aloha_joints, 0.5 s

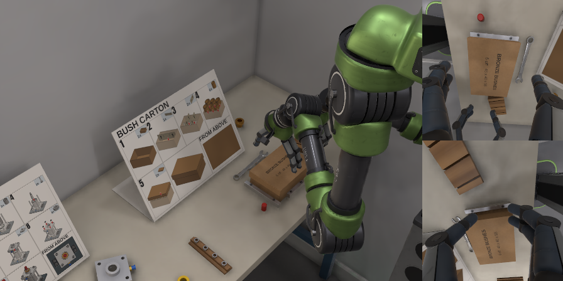R joints -22 -22 125 -18 -67 -152, 372 -136 112, 0 0 -100, -100 6 0, 50, tips 0 -34 145, 12 33 147, -12 33 147. L joints -39 -10 122 -22 -78 -142, 389 20 146, 0 -5 -100, 100 1 0, 126, tips 0 75 145, 12 -75 146, -12 -75 146. Torso joints 752. Base. Camera -241 997 1249, 50 -54 -68, -73 -69 2
[-0.672, -0.173, 2.121, -0.391, -1.367, -2.475, 1.00, 0.000, 0.075, 0.145, 0.012, -0.075, 0.146, -0.012, -0.075, 0.146, -0.389, -0.381, 2.187, -0.312, -1.174, -2.661, 0.39, 0.000, -0.034, 0.145, 0.012, 0.033, 0.147, -0.012, 0.033, 0.147, 0.752, 0.000, 0.000, 0.000]

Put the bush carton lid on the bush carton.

[-0.651, -0.173, 2.185, -0.408, -1.438, -2.545, 1.00, 0.000, 0.075, 0.145, 0.012, -0.075, 0.146, -0.012, -0.074, 0.146, -0.389, -0.381, 2.187, -0.313, -1.174, -2.661, 0.39, 0.000, -0.034, 0.145, 0.012, 0.032, 0.147, -0.012, 0.033, 0.147, 0.752, 0.000, 0.000, 0.000]
